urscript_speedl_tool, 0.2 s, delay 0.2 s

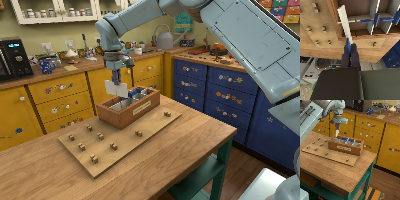R -141 222 628, -1 100 -1, 52 1 85, 3. Base. Camera 1279, -2 44 90, 100 5 0

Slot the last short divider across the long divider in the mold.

speedl(in_tool([0.003, 0.011, 0.026, 0.00, -0.01, 0.05]), a=5)
rq_move(255)
set_base([0.000, 0.000, 0.00])
